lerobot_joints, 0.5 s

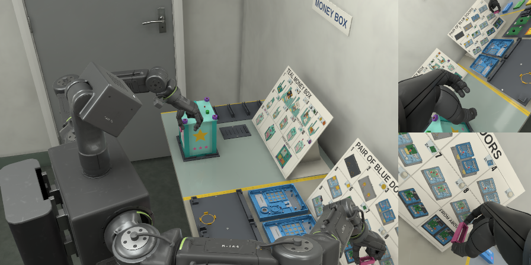R joints 96 39 -116 76 60 -56 64, 661 -299 139, -4 -16 -99, 97 -25 0, 24, tips 13 15 104, 13 64 105, 5 38 53, -9 35 47, -18 35 43. L joints 118 92 -109 124 92 -61 5, 432 328 265, 0 0 -100, -88 48 0, 30, tips 13 -18 104, 20 -60 105, 5 -60 105, -8 -34 56, -18 -33 50. Torso joints 741. Base. Camera -58 -775 1092, 35 74 -58, 90 -44 -2
{"right_j1.pos": 96.2, "right_j2.pos": 39.4, "right_j3.pos": -116.2, "right_j4.pos": 75.9, "right_j5.pos": 60.1, "right_j6.pos": -56.2, "right_j7.pos": 64.1, "right_grip.pos": 29, "right_thumb_x.pos": 12.7, "right_thumb_y.pos": 14.7, "right_thumb_z.pos": 104.5, "right_index_x.pos": 13.0, "right_index_y.pos": 63.9, "right_index_z.pos": 105.5, "right_middle_x.pos": 5.4, "right_middle_y.pos": 37.7, "right_middle_z.pos": 52.6, "right_ring_x.pos": -8.8, "right_ring_y.pos": 35.1, "right_ring_z.pos": 47.1, "right_little_x.pos": -18.2, "right_little_y.pos": 34.8, "right_little_z.pos": 42.7, "left_j1.pos": 118.2, "left_j2.pos": 91.7, "left_j3.pos": -108.9, "left_j4.pos": 123.8, "left_j5.pos": 91.8, "left_j6.pos": -60.8, "left_j7.pos": 4.5, "left_grip.pos": 37, "left_thumb_x.pos": 13.0, "left_thumb_y.pos": -18.0, "left_thumb_z.pos": 104.2, "left_index_x.pos": 20.2, "left_index_y.pos": -60.4, "left_index_z.pos": 105.0, "left_middle_x.pos": 5.3, "left_middle_y.pos": -60.3, "left_middle_z.pos": 104.9, "left_ring_x.pos": -8.3, "left_ring_y.pos": -33.5, "left_ring_z.pos": 55.7, "left_little_x.pos": -18.0, "left_little_y.pos": -32.9, "left_little_z.pos": 50.2, "t1.pos": 740.7, "forward.pos": 0.0, "left.pos": 0.0, "turn_left.pos": 0.0}

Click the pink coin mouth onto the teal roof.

{"right_j1.pos": 96.2, "right_j2.pos": 39.4, "right_j3.pos": -116.2, "right_j4.pos": 76.0, "right_j5.pos": 60.0, "right_j6.pos": -56.2, "right_j7.pos": 64.1, "right_grip.pos": 10, "right_thumb_x.pos": 13.7, "right_thumb_y.pos": 31.0, "right_thumb_z.pos": 101.5, "right_index_x.pos": 14.5, "right_index_y.pos": 48.3, "right_index_z.pos": 102.5, "right_middle_x.pos": 5.4, "right_middle_y.pos": 37.8, "right_middle_z.pos": 52.5, "right_ring_x.pos": -9.0, "right_ring_y.pos": 35.3, "right_ring_z.pos": 46.9, "right_little_x.pos": -17.8, "right_little_y.pos": 34.8, "right_little_z.pos": 42.6, "left_j1.pos": 118.2, "left_j2.pos": 91.7, "left_j3.pos": -108.9, "left_j4.pos": 123.9, "left_j5.pos": 91.7, "left_j6.pos": -60.8, "left_j7.pos": 4.6, "left_grip.pos": 37, "left_thumb_x.pos": 12.9, "left_thumb_y.pos": -18.2, "left_thumb_z.pos": 104.2, "left_index_x.pos": 20.2, "left_index_y.pos": -60.3, "left_index_z.pos": 105.0, "left_middle_x.pos": 5.3, "left_middle_y.pos": -60.9, "left_middle_z.pos": 104.8, "left_ring_x.pos": -8.3, "left_ring_y.pos": -34.0, "left_ring_z.pos": 55.4, "left_little_x.pos": -17.8, "left_little_y.pos": -32.9, "left_little_z.pos": 50.3, "t1.pos": 740.7, "forward.pos": 23.2, "left.pos": 141.3, "turn_left.pos": 0.2}
